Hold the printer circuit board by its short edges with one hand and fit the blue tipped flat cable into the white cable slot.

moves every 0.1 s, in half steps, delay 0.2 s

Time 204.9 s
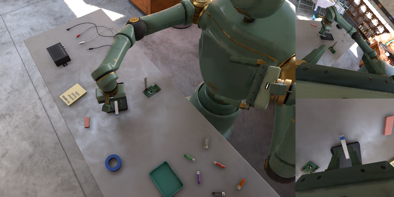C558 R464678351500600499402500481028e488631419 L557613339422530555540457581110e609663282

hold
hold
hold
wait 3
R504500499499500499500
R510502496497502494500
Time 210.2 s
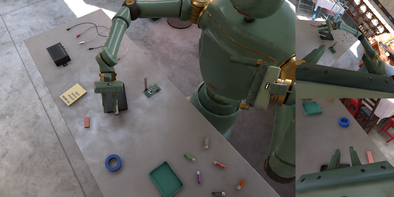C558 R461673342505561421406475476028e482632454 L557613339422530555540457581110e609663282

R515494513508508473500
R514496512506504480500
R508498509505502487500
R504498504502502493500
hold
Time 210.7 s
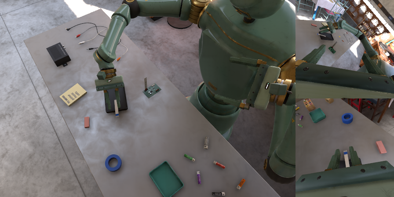C558 R464672346514564424402499481028e482630455 L557613339422530555540457581110e609663282

hold
R501508501 L488486517500504503500
R503518500 L473470533500506506500
R500524500 L457456554501510507500
R500522500 L447446566501514507500e410452521
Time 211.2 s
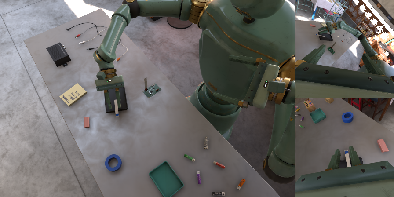C558 R465674346514564424402500481028e482631455 L554610342423528557543458580110e605660282

R501512501 L442446576500516508500e404452532
L442452584498516510500
L446462589498514510500
L447474593497514508500
L447490596496516507500
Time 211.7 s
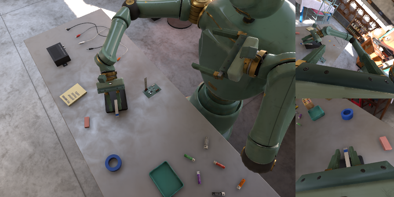C558 R465677346514564424402500481028e482633454 L540598362429524566556462574110e582648290

R500500500 L450504596493516507500e439494560
L453522593491514505500
L456538593489514505500
L459560582487514504500
L464574567486514502500
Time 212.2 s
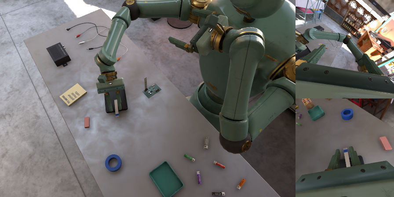C558 R465677346514564424402500481028e482633454 L527601387438527574567470568110e568645304

L467588547483512502500
L469600532482510501500
L474606513480510499500
L475608496480508499500
L478608477480508499500e530544483
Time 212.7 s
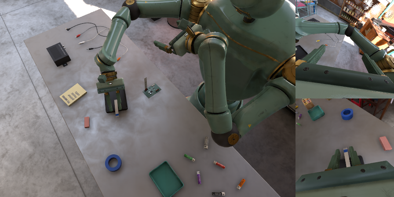C558 R465677346514564424402500481028e482633454 L518625398446538575575481564110e567655309

L481606463477506499500e535538476
L485598449477504496500
L488592437477504496500
R501498501 L493584428479504495500
L493582422479502495500
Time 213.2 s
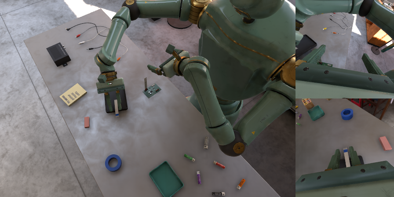C558 R464677346514564424402500481028e482633454 L513651388450552569578492562110e577663302

L490582425479502495500
L489582439480502497495
L485574470
L484556501
L491528511
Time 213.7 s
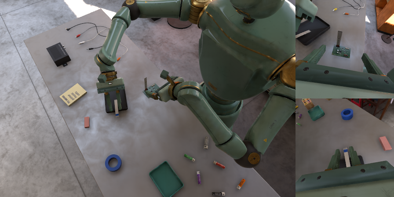C558 R464677346514564424402500481028e482633455 L510673372453564561579500561105e586666295

L498508507
hold
hold
hold
hold
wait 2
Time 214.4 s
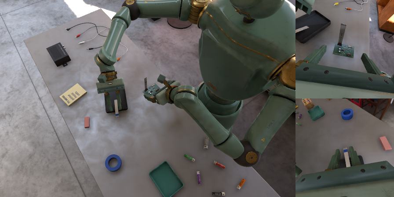C558 R464677346514564424402500481028e482633454 L509677373453564561579500561105e586668296

hold
L501496501
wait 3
R502510496 L497518508499500499497
R503522492500500500497 L492536515499500499495
R503526492 L489544518500500500500
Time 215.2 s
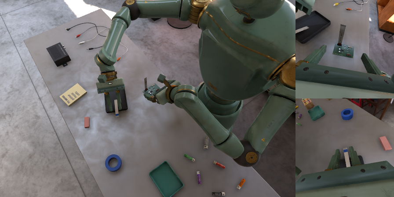C558 R464677346514564424402500481028e482633454 L509676373453564561579500561105e586668296

R503522494 L490540515
R503520497 L492534515
R500516500 L495526513
R500510500 L498514507
L500508503500500500497
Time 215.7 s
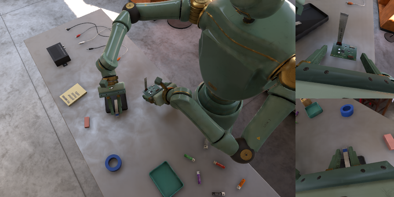C558 R465684344514564424402500481025e482637452 L506687378453564561579500561100e586673300

hold
R499500501500500500493 L500508503500500497493
hold
L500508503500502497493
R500498500
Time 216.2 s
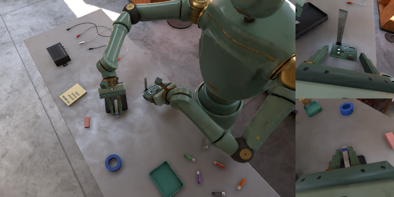C558 R465685344514564424402500481025e482637452 L506687378452564561579501561092e586673300

L500508503500500497493
R500498500500500500493
R499500501 L500508503500502497493
R499500501500500500496
L500508503500500497493
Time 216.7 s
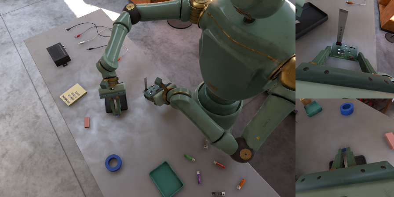C558 R465684344514564424402500481012e482637452 L506687378452564561579501561079e586673300

R500498500500500500496 L500508503500500497504
hold
hold
hold
hold
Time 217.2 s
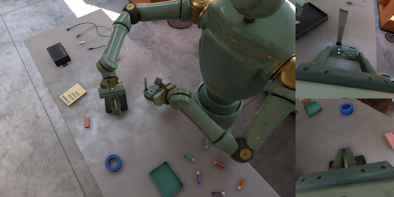C558 R465684344514564424402500481012e482637452 L506687378452564561579501561079e586673300

hold
R500476503 L500506503
R501452504500496503500
R505446509501488513500 L500504503
R509456516498478521500
R511468520498472527500e501482516 L501502501
